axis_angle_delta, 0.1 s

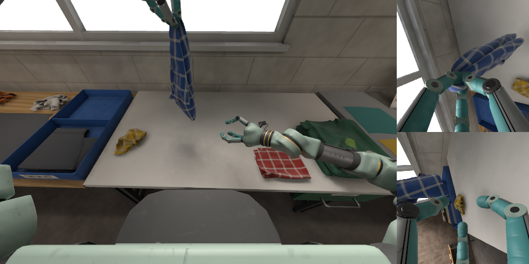R 493 -129 995, 58 72 -38, -61 7 -79, 50, tips 0 -33 147, 29 16 146, -29 16 146. L 589 69 1355, 59 -24 -77, -81 -26 -53, 0, tips 0 5 148, 4 -4 148, -8 -7 149. Base. Head 0 49. Camera 104 -1 1430, 66 0 -75, 0 -100 0

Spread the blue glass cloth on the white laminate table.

right position: 0.0 0.4 -0.3; rotation: 0.13 -0.40 -0.91 4.2; gripper: 5.0; thumb: 0.0 -0.1 0.0; index: 0.0 0.0 0.0; middle: -0.1 0.0 0.0
left position: 0.6 -0.2 0.0; rotation: -0.61 0.19 0.77 9.7; gripper: 2.9; thumb: 0.0 -2.4 -1.5; index: -2.6 1.7 -2.2; middle: 2.9 1.9 -2.2
base: 0.0 0.0 0.0
